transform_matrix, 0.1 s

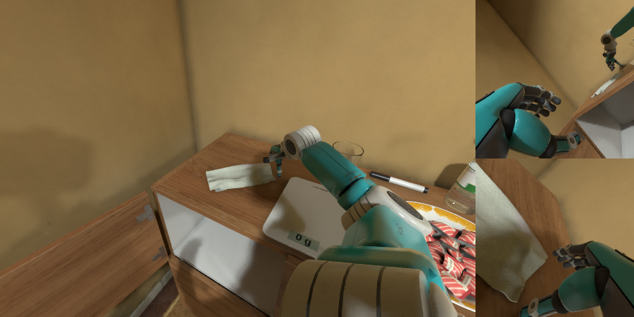R 246 -548 841, 10 -12 -99, 67 -72 15, 62, tips 10 -5 82, 14 66 83, 3 67 83, -8 65 80, -19 68 68. L 290 -9 860, 8 -82 -56, -26 52 -81, 34, tips 10 -9 82, 14 -53 83, 2 -53 83, -8 -54 80, -18 -55 72. Head -60 33. Camera 97 -79 1179, 42 -73 -55, -87 -50 0
right matrix: 0.734 0.672 0.101 0.246 0.679 -0.725 -0.115 -0.548 -0.004 0.153 -0.988 0.841; gripper: 0.062; thumb: 0.010 -0.005 0.082; index: 0.014 0.066 0.083; middle: 0.003 0.067 0.083; ring: -0.008 0.065 0.080; little: -0.019 0.068 0.068
left matrix: -0.961 -0.265 0.085 0.290 -0.217 0.524 -0.824 -0.009 0.174 -0.810 -0.561 0.860; gripper: 0.034; thumb: 0.010 -0.009 0.082; index: 0.014 -0.053 0.083; middle: 0.002 -0.053 0.083; ring: -0.008 -0.054 0.080; little: -0.018 -0.055 0.072
head: -1.046 0.576

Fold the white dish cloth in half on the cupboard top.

right matrix: 0.734 0.671 0.105 0.247 0.680 -0.723 -0.122 -0.550 -0.006 0.160 -0.987 0.840; gripper: 0.055; thumb: 0.010 -0.002 0.082; index: 0.014 0.062 0.083; middle: 0.003 0.062 0.083; ring: -0.008 0.061 0.080; little: -0.019 0.063 0.070
left gripper: 0.035; ring: -0.008 -0.053 0.080
